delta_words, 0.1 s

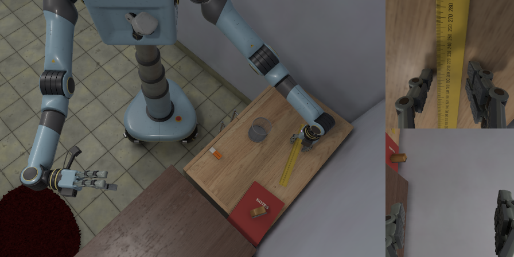R -234 809 156, 100 1 -8, 1 -100 0, 104. L 480 1130 396, -1 100 1, 89 1 -45, 46. Camera 1139, 1 92 38, 100 -1 0

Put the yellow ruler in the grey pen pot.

R right 0 L left 1 down 7 open 1
